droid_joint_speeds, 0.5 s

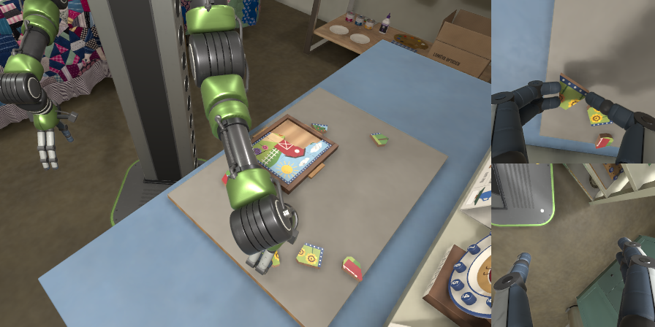R joints -8 -31 110 1 -106 1, 238 -196 794, 24 4 -97, 96 12 24, 126, tips 0 -75 146, 12 74 147, -12 74 147. L joints 17 30 54 -31 -109 -54, 553 422 859, 0 0 -100, -84 55 0, 32, tips 0 25 129, 12 -24 131, -12 -24 131. Torso joints 726. Base. Camera 848 351 1496, -65 1 -76, -4 100 5

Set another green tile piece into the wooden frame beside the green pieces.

[0.00, 0.00, 0.00, 0.00, 0.00, 0.00, 0.00, 0.000, 0.000, 0.000, 0.000, 0.000, 0.000, 0.000, 0.000, 0.000, 0.25, -0.75, 1.08, -0.16, -0.12, -0.45, 0.87, 0.000, 0.000, 0.000, 0.000, 0.000, 0.000, 0.000, 0.000, 0.000, 0.000, 0.000, 0.000, 0.000]
